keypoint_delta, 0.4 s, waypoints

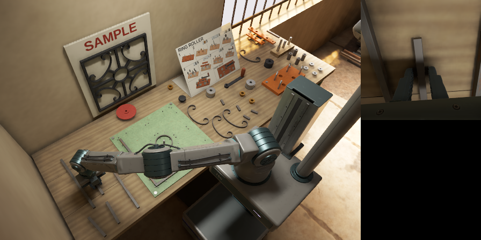R -380 1119 495, 1 100 0, 78 0 63, 24. Base. Camera 1134, 0 79 61, 100 0 0

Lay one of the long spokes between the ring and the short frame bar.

R500501500519500515482501485 B500500500
